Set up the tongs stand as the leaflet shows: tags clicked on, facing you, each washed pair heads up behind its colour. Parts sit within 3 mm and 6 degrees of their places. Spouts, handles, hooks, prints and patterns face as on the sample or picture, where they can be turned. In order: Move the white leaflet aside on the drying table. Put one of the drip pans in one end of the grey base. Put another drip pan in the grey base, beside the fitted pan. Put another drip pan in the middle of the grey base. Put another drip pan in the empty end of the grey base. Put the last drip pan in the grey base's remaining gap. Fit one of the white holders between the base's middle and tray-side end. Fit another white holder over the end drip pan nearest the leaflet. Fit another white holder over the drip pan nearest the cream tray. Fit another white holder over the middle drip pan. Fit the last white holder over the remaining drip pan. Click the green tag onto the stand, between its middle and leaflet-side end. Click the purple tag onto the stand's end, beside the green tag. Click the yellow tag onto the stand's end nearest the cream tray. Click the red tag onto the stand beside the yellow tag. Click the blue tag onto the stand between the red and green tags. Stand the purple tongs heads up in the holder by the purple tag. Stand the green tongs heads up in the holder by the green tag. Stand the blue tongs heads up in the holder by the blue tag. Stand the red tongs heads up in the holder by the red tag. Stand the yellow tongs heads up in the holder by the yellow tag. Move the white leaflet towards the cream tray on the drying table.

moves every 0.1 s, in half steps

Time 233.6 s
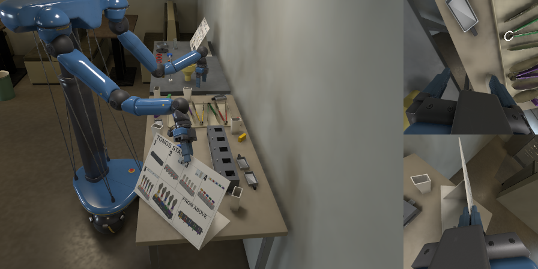C536 R494691463519566427440449438007e411665539 L508724710500600500459500409094e436690686

hold
R500500500500500500533 L498500500500500500460
L498500500500500500460
L500498500500500500460
hold
L500500500
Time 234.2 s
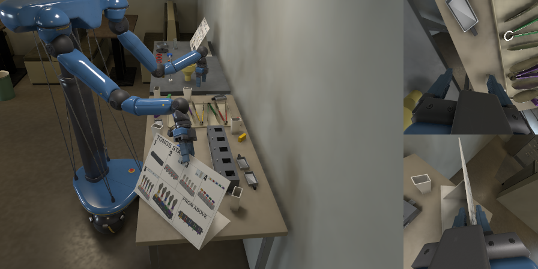C536 R494691463519566427440449438033e411665539 L508724710500600500459500409075e436690686

L500500500500500500460
R498498500 L498500500500500500465
hold
hold
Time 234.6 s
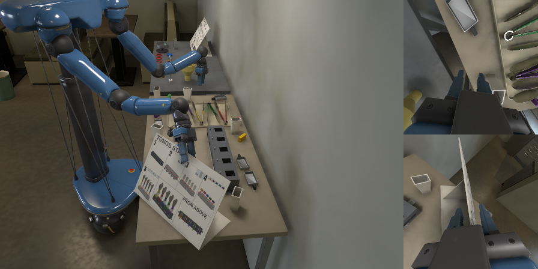C536 R494691463519566427440449439040e411665539 L508724710500600500459500409033e436690686

L500498500
R502496502 L502500500500498500500
R505488506 L506502499500494498500
R511474511 L512504495501488494500
R518458519 L517508492501480492500
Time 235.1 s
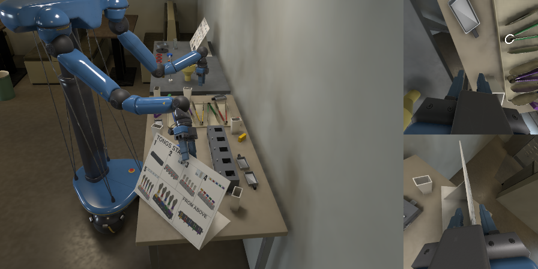C536 R495688464519566427440449439040e412664539 L509725710502600500463501407033e436690686

R512454521508498499500 L525512490503474490500
R500462518520496498500 L533516487503470488500
R485474513528496498500 L535518485501470488500
R473482508532496497500 L535518485501468486500
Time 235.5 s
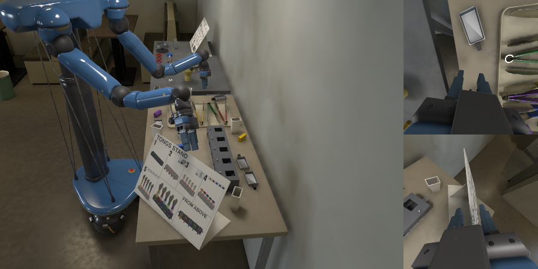C536 R495680468521574436441458431040e414660538 L516728707509600503485504401033e436690684

R462484507534496497500 L535518485501468486500
R455484508534496495500 L535520485501468486500
R451486510534494495500 L533518487499468484500
R447486509532494497500 L531520487499470484500
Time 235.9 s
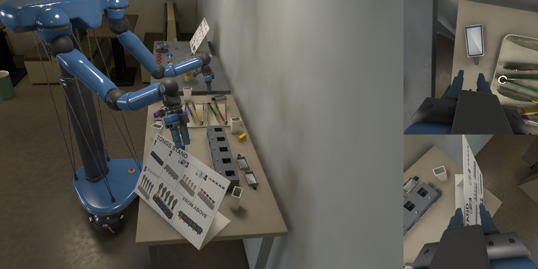C536 R486676470526587458443479421040e409662531 L524733704519598507510505401033e436691682

R449486509528496498500 L527520490497470486500
R454488506524496498500 L521518492497472488500
R462490503518498498500 L518518494497480490500
R474494502512500499500 L510520495497488492500
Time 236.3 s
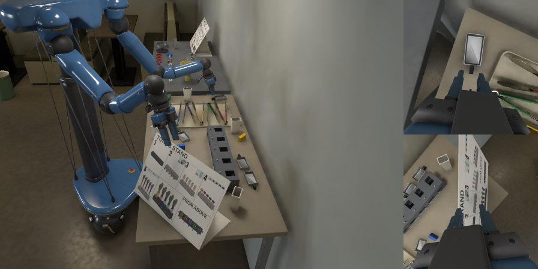C536 R476673471529592475445494417040e405663526 L529737702526596509530501405033e436691680

R486498503506500499500 L504518498500492496500
R494498501 L502514500500496498500
L502508502
hold
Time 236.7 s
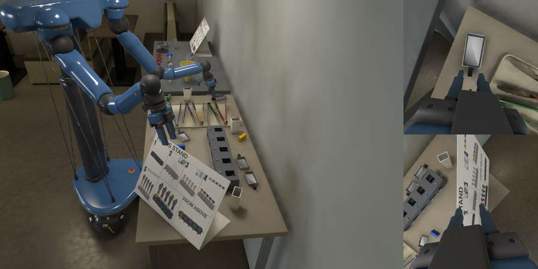C536 R474673472529593477445497416040e404663525 L530741702528596510534500406033e436692680

hold
hold
hold
L500504500
L500512500
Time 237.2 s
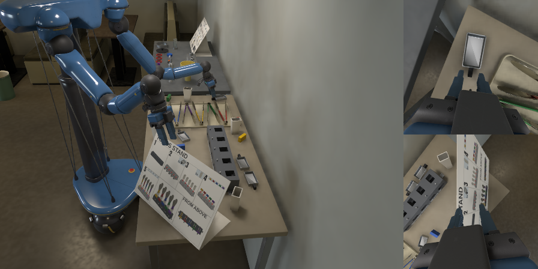C536 R474673472529593477445497417040e404663525 L530741702528596510534500406033e436692680

L500522500500498500500
L500528500
L500524500
L498520500
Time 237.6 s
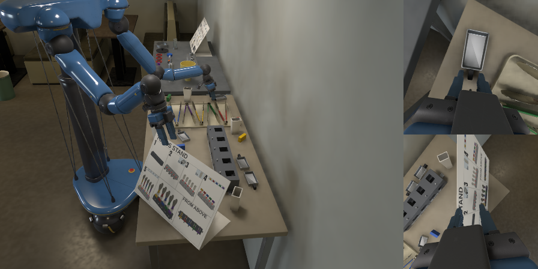C536 R474673472529593477445497417040e404663525 L530747702528596510535500406033e436692680

L498514500
L500508500
L500502500
L500500500
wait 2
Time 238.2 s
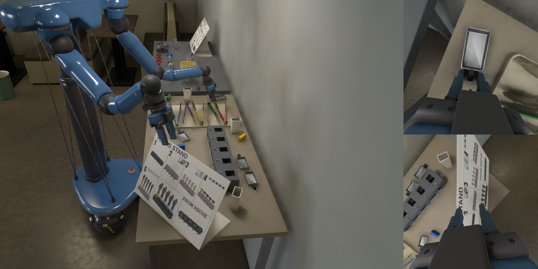C536 R474673472529593477445497417040e404663525 L530749702528596510535500406033e435692680

L500498500500500500467
hold
hold
hold
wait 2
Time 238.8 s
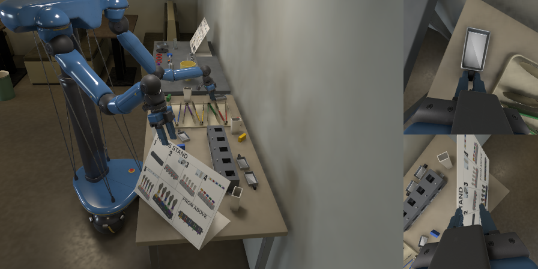C536 R474673472529593477445497417040e404663525 L530749702528596510535500406011e436692680

hold
hold
hold
L498490500
L498476498
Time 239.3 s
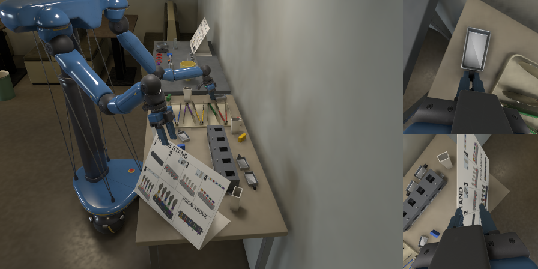C536 R474673472529593477445497417040e404663525 L530747702528596510535500406011e435692680

L493456487498500496500
L481444470495500492500
L467444445493502489500
L457452423493504487500
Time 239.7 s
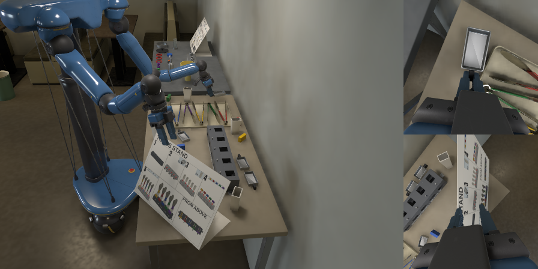C536 R474673472529593477445497417040e404663525 L525736693534594506534494406011e429696677

L450462412491504487500
L450468408491504489500
L450476406491504491500
L451480404493504493500
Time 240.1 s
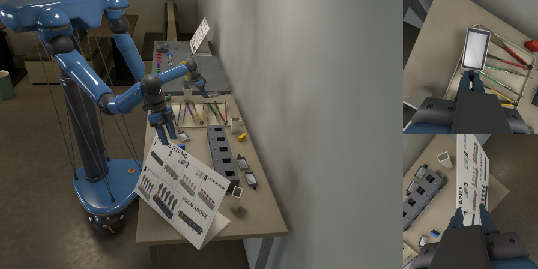C536 R474673472529593477445497417040e404663525 L514729672542591500530486406011e415702671

L451484404493504495500
L451488402494504497500
L453490400496504498500
L455492400496504500500
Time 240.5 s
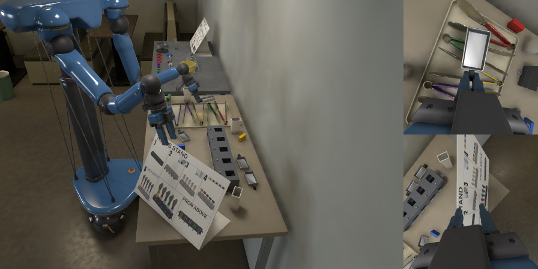C536 R474673472529593477445497417040e404663525 L503727651544590496528482406011e406705667

L457496399496504502500
L459498399496504502500
L461500399498506504500
L463502399501506506500
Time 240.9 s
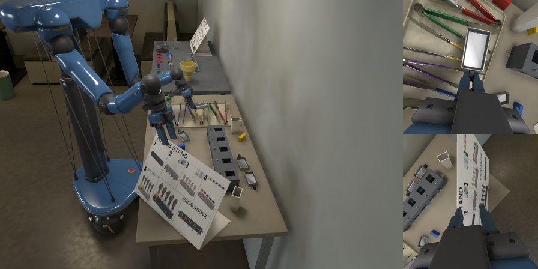C536 R474673472529593477445497417040e404663525 L494726628541591493525482405011e403705663

L467506396501506508500
L471508396501506510500
L475510396503506512500
L479514395505504514500
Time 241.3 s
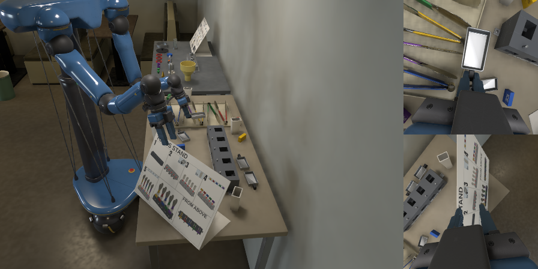C536 R474673472529593477445497417040e404663525 L488729605533594494522486404011e408703654

L485518397505506516500
L489522399506506518500
L498524406508506519500
L507524417510506517500
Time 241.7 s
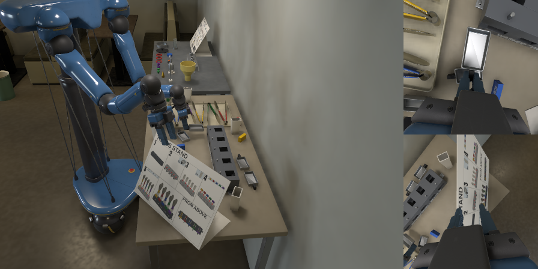C536 R474673472529593477445497417040e404663525 L486734583519598499520495402011e418696640

L515522438507506515500
L518518458505504512500
L516510480503502506500
L512502497
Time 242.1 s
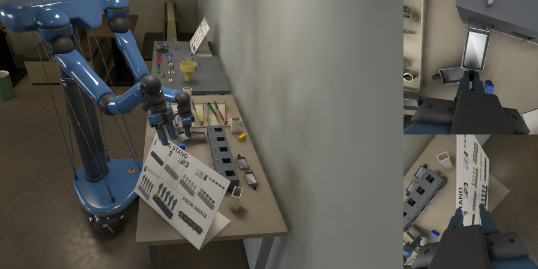C536 R474673472529593477445497417040e404663525 L490738575512599503517501402011e426687630

L506498503
hold
hold
hold
L504504502
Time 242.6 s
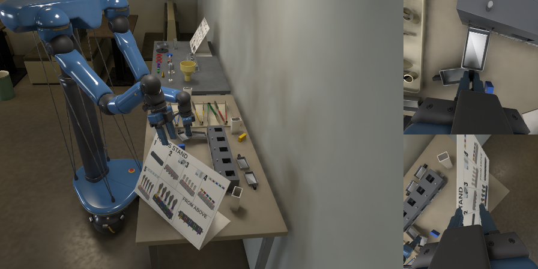C536 R474673472529593477445497417040e404663525 L490738575512599502517500402011e426687630

L508506503502500498500
L508502501
L508498499
L508494497
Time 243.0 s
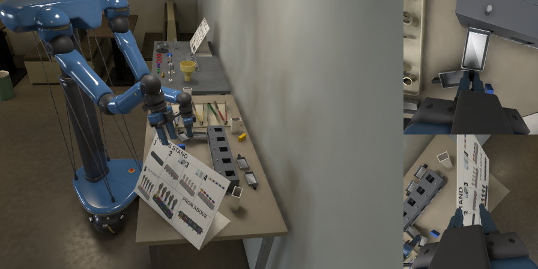C536 R474673472529593477445497417040e404663525 L492739576513599503517501402011e427686629

L506492495
L504496498500502496500
L506502503499504492500
L507506507499508492500
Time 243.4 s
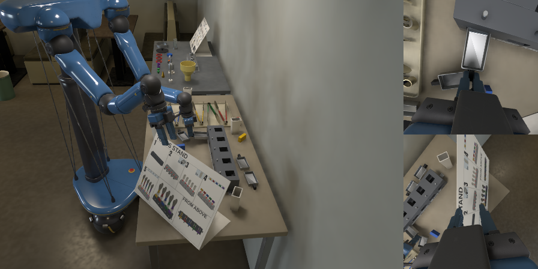C536 R474673472529593477445497417040e404663525 L493739575515599503516500401011e427687630

L507504507501508492500
L503502506
L500500502500502498500
hold
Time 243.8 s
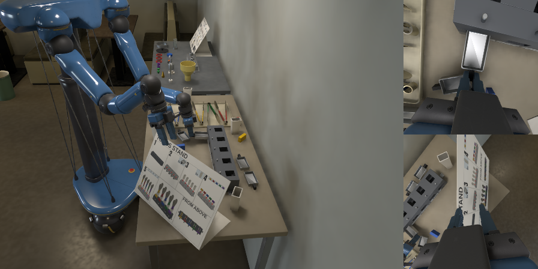C536 R474673472529593477445497417040e404663525 L494740577519598502512500401011e426688631

hold
L504504504500502496500
L508508505501504492500
L516508505501504490500
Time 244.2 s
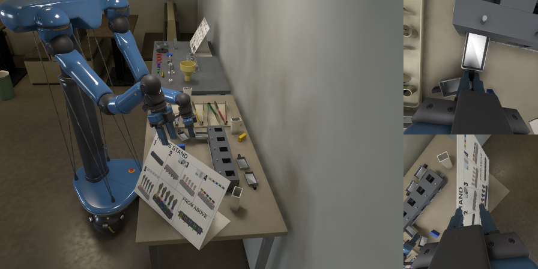C536 R474673472529593477445497417040e404663525 L495741577522598502510500401011e425689631

L522506504501502490500
L533506505501500492500
L543504506499500494500
L549502506500500496500
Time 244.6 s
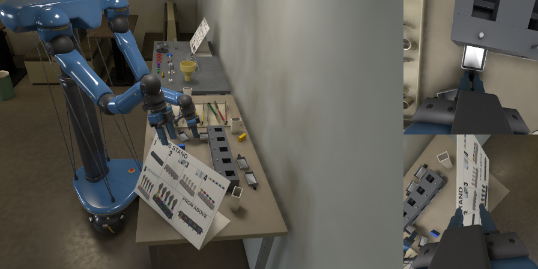C536 R474673472529593477445497417040e404663525 L503742578528596503510500400011e428687631

L551502506500500496500
L545500504500500496500
L534500503
L522498502
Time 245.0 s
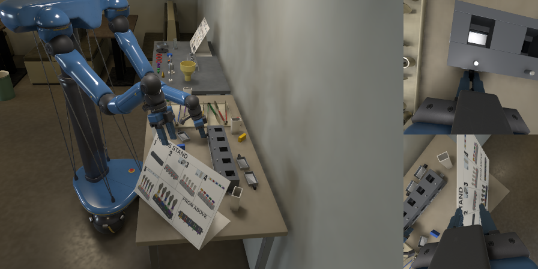C536 R474673472529593477445497417040e404663525 L512743579530595503510500400011e434682629

L512498501
L506498501
hold
hold
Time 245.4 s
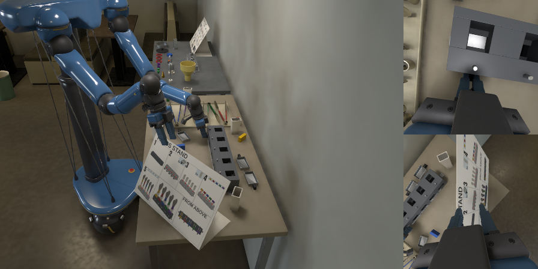C536 R474673472529593477445497417040e404663525 L513743579529596502510500400011e435681629

hold
L506498499500500498522
hold
hold
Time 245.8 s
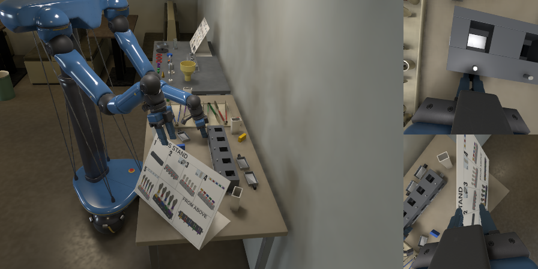C536 R474673472529593477445497417040e404663525 L513743579529596503510500400011e435681629

hold
hold
hold
L498494500
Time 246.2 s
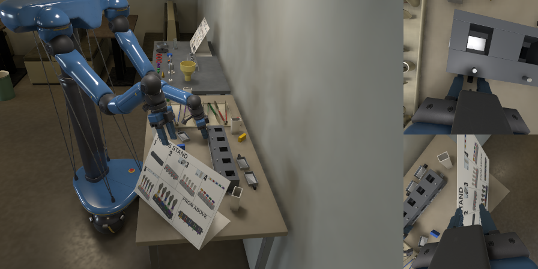C536 R474673472529593477445497416040e404663525 L514742579530595503510500400033e435681629

L496484500
L492472501500504500500
L488462503500510500500
L478462506500518500500
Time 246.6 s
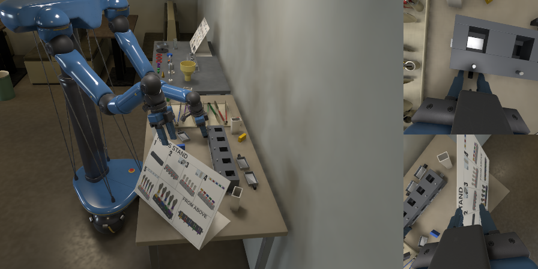C536 R474673472529593477445497417040e404663525 L513737579530595501506499400033e434683630

L467472511500528498500
L457484514502534496500
L449488516502536496500
L443492517504538496500
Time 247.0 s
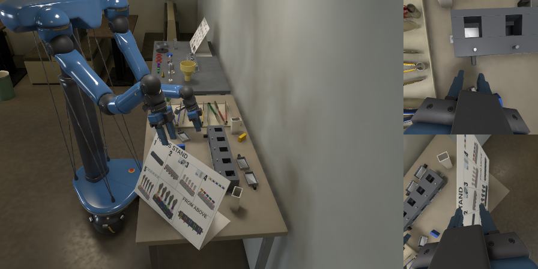C536 R474673472529593477445497417040e404663525 L504732582532595494482500402033e425691637

L441496519506536497500
L437498520506536499500
L434498522508536499500
L432502522510536501500
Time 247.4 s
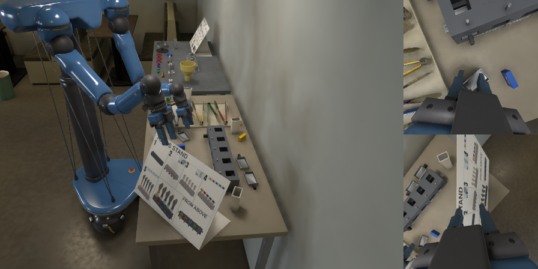C536 R474673472529593477445497417040e404663525 L490731587531594489455505411033e414698644

L432504522510536503500
L434506522510534505500
L433508520511534507500
L435508520513534509500
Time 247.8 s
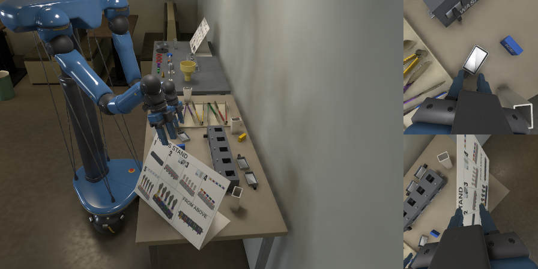C536 R474673472529593477445497417040e404663525 L475732591525596489432510427033e406703650

L437510520513534509500
L439512519511534509500
L441512519511532511500
L443512519511532513500
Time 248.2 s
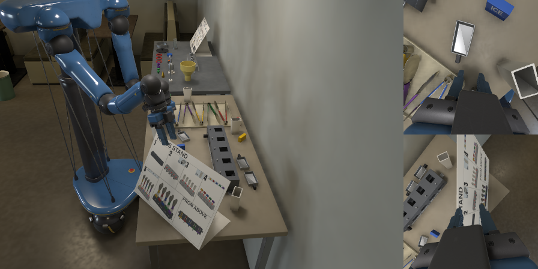C536 R474673472529593477445497417040e404663525 L461735596516598492415510448033e400704655

L443512519511532513500
L447512517511532513500
L453514516509530513500
L465514513507524513500
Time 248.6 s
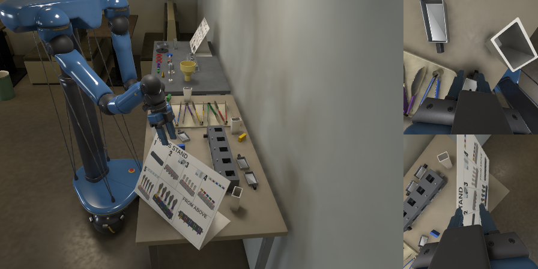C536 R474673472529593477445497417040e404663525 L450738600505600498404504471033e397705658

L475516508505516510500
L486518505503510506500
L494516503
L500510500
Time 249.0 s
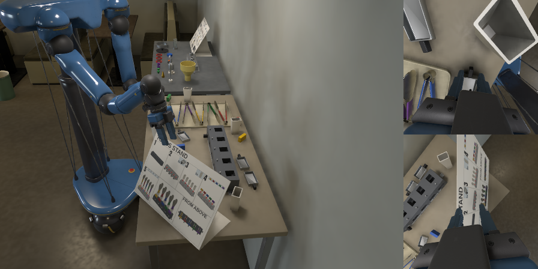C536 R474673472529593477445497417040e404663525 L446741601500600500402500480033e396706659

hold
hold
hold
L498504500
L498510498500498500500
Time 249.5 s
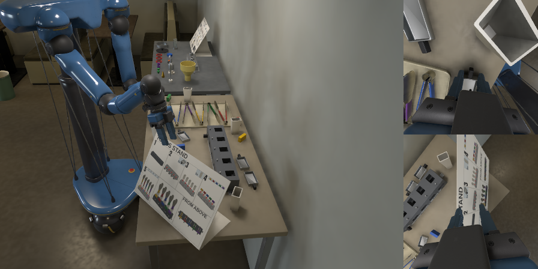C536 R474673472529593477445497417040e404663525 L446742601500600500402500480033e396706659

L498520498
L500526498
L500524500
L500520500
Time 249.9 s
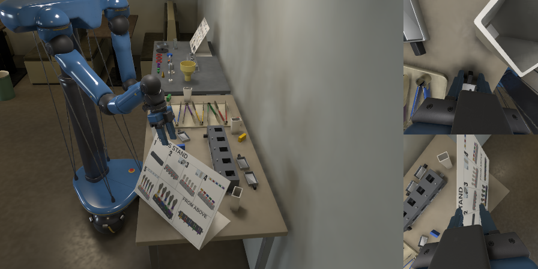C536 R474673472529593477445497417040e404663525 L446747600500600500402500479033e395706659

L500512500
L500508500
hold
hold
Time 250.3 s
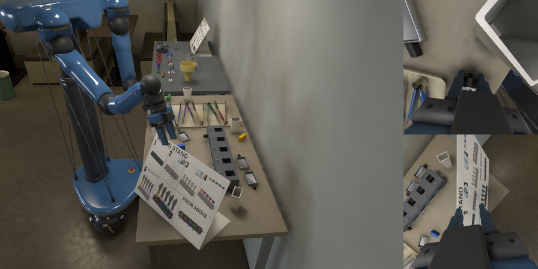C536 R474673472529593477445497417040e404663525 L446750600500600500402500479033e395706660

hold
L498500502500500498467
hold
L500498500
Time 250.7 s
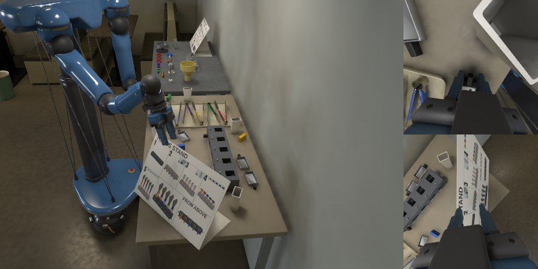C536 R474673472529593477445497417040e404663525 L446750601501600500402501479033e394706660

hold
L500500500
hold
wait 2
L500496500
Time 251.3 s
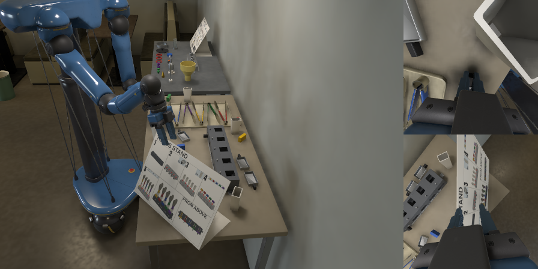C536 R474673472529593477445497417040e404663525 L446749601501600500402500479011e394706660

L500486500
L502472498498504500500
L506458495496510498500
L511452489493518495500
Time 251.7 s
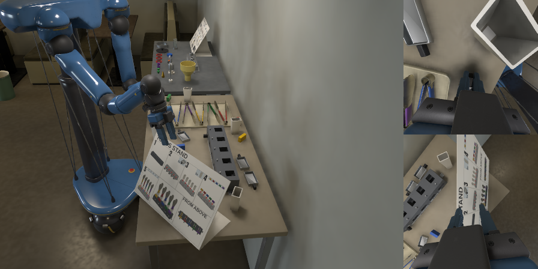C536 R474673472529593477445497417040e404663525 L447742600502600497401501484011e395706659

L517450482489528493500
L518452478489532493500
L516454477489532493500
L514458473489532493500
